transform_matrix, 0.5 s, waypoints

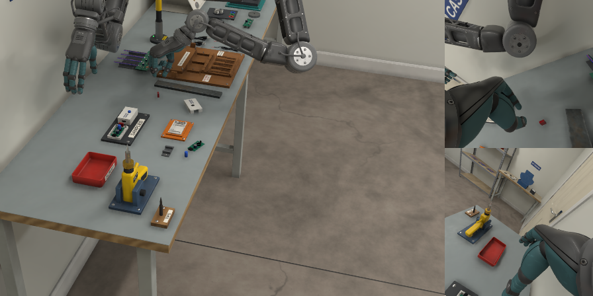R 609 -184 1038, 0 0 -100, 100 0 0, 96, tips 15 -12 123, 21 106 124, 4 106 125, -13 107 122. L 269 -80 900, 6 -9 -99, -50 86 -11, 8, tips 15 -30 124, 15 -63 125, 6 -44 74, -10 -40 66. Base. Camera 1992 474 1869, -80 -15 -57, -22 98 4
right matrix: 0.000 1.000 0.000 0.609 1.000 0.000 0.000 -0.184 0.000 0.000 -1.000 1.038; gripper: 0.096; thumb: 0.015 -0.012 0.123; index: 0.021 0.106 0.124; middle: 0.004 0.106 0.125; ring: -0.013 0.107 0.122
left matrix: -0.865 -0.497 0.061 0.269 -0.501 0.861 -0.089 -0.080 -0.008 -0.108 -0.994 0.900; gripper: 0.008; thumb: 0.015 -0.030 0.124; index: 0.015 -0.063 0.125; middle: 0.006 -0.044 0.074; ring: -0.010 -0.040 0.066
base: 0.000 0.000 0.000

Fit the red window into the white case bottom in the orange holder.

left matrix: -0.873 -0.483 0.059 0.266 -0.487 0.868 -0.093 -0.083 -0.006 -0.110 -0.994 0.853; gripper: 0.009; middle: 0.006 -0.044 0.075; ring: -0.010 -0.040 0.067
